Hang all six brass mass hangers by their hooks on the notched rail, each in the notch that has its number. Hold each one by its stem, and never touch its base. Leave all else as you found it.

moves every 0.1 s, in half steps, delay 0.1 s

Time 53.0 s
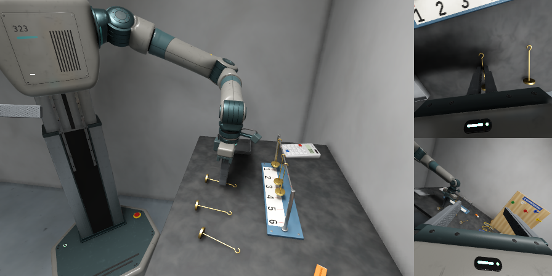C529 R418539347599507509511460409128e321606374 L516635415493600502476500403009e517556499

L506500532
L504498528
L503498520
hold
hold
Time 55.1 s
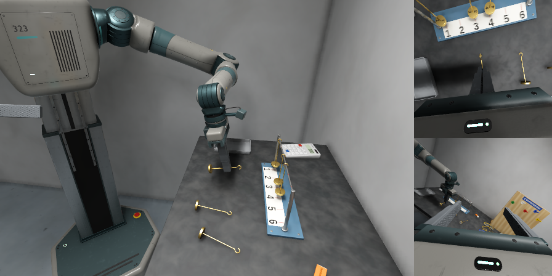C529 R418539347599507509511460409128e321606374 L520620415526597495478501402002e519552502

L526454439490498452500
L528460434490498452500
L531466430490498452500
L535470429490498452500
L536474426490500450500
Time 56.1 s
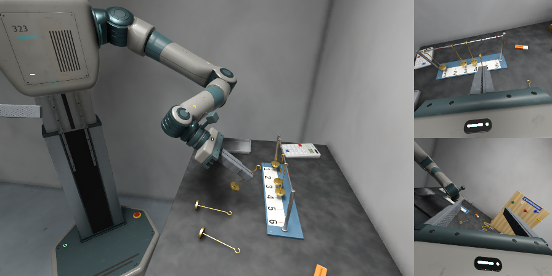C529 R418539347599507509511460409128e321606374 L534608388581558487482502402002e513562475

L548498439490500452500
L548500446490500452500
L549502454490500452500
L549504460490500452500
L550504468490500452500e466524451
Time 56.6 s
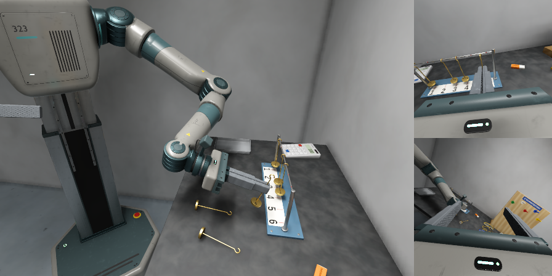C529 R418539347599507509511460409128e321606374 L545608375595527485484501401002e507567463

L547504478491500454500
L534502487494500468500
hold
hold
L501498504499500498500
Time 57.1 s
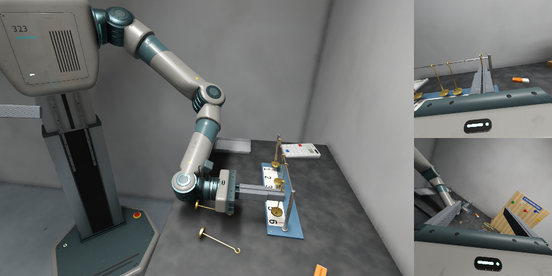C529 R418539346599507509511461409128e321606374 L553609370599499485485500401002e502571455

hold
hold
L510500498
L520502497
L525502497
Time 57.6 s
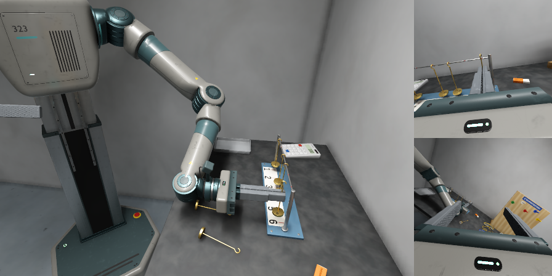C529 R418539347599507509511460409128e321606374 L554609370599499485485500401002e502572455

L523504498
L516508498
L511510500
L504510500
L503508501
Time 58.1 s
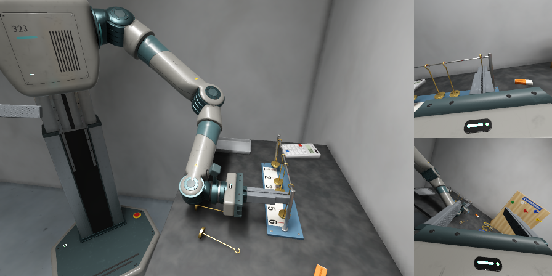C529 R418539347599507509511460409128e321606374 L558611369599499485485500401002e501572454

hold
hold
hold
L496498501500500500510
L496498501500500500508
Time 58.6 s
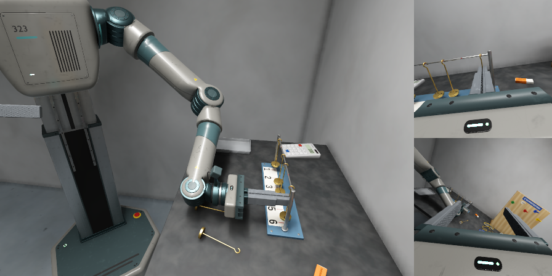C529 R418539347599507509511460409128e321606374 L559612369599499485485500401002e501572454

hold
hold
hold
hold
L467496504505502513500
L436496507509504529500
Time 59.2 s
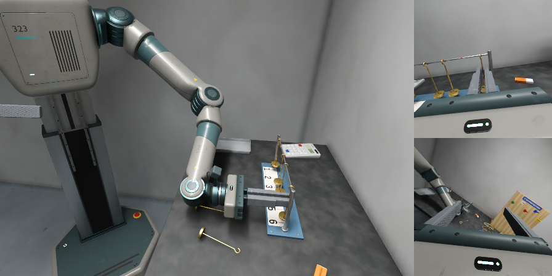C529 R418539347599507509511460409128e321606374 L558612369599499485485500401009e500572454

L415494507513506540500
L412494504514508544500
L414494498515506546500
L418496493515506546500e514476497
L424496486513506546500
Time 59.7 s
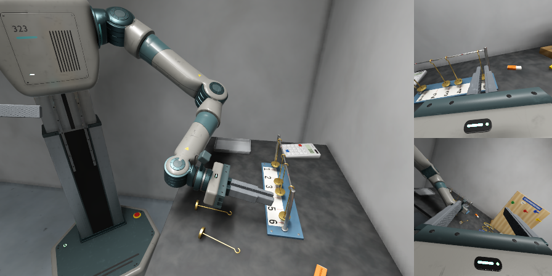C529 R418539347599507509511460409128e321606374 L544612370595525482481504402009e505569459

L430496484513506546500
L433498482516506547500
L438498478516506547500
L443500474515506546500
L447504473513506546500
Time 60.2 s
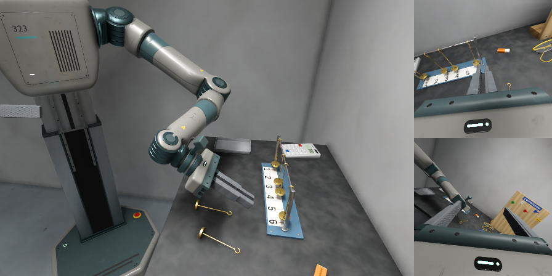C529 R418539347599507509511460409128e321606374 L530612366581556483475507403009e507565457

L451506472513508546500
L455506472514508548500
L460510473514506548500
L464512473514506548500
L467514474513506546500
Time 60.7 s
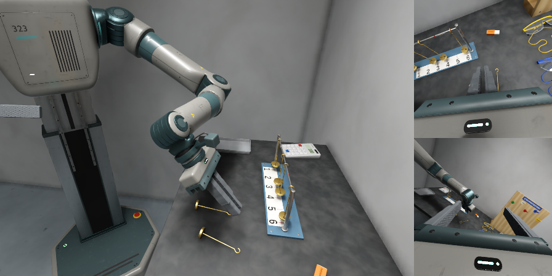C529 R418539347599507509511460409128e321606374 L520614360558581486468507405009e506561451

L471516475515508546500
L474522478513508546500
L477524479513508546500
L480528482513506546500
L485532484513506546500
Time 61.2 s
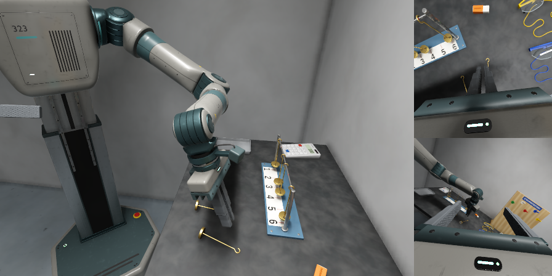C529 R418539346599507509511460409128e321606374 L515618355527596494462505408009e504559444

L488538490513506546500
L490538495512506543500
L493526498508504531500
L496514500
hold
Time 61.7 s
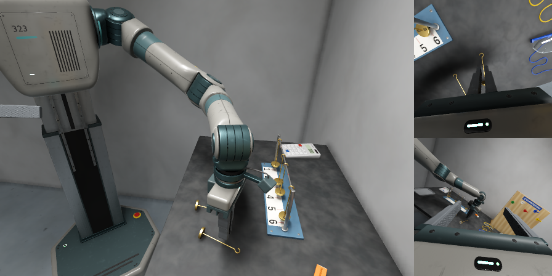C529 R418539346599507509511461409128e321606374 L512626352496600502457501410009e499557435

hold
hold
hold
L493522505
L490542508502498499500
L490552508
